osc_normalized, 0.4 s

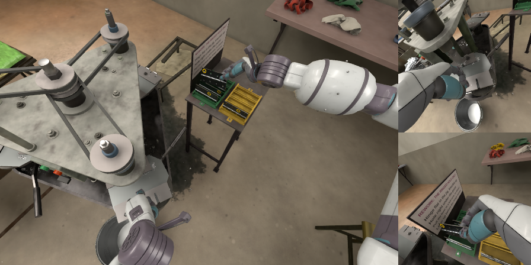R 681 -731 897, 65 21 -73, 9 -97 -20, 0, tips 22 49 153, 29 67 154, 7 65 153. L 630 -135 782, -13 4 -99, -95 29 13, 0, tips 45 -96 117, 40 -136 149, 7 -50 80. Base. Camera 512 -158 1461, 18 -44 -88, -85 -52 8

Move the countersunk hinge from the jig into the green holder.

[-0.003, -0.496, -0.113, -0.242, -0.138, -0.149, 1.00, 0.000, 0.000, 0.000, 0.000, 0.000, 0.000, 0.000, 0.000, 0.000, 0.000, 0.000, 0.000, 0.000, 0.000, 0.000, 1.00, 0.000, 0.000, 0.000, 0.000, 0.000, 0.000, 0.000, 0.000, 0.000, 0.000, 0.000, 0.000]
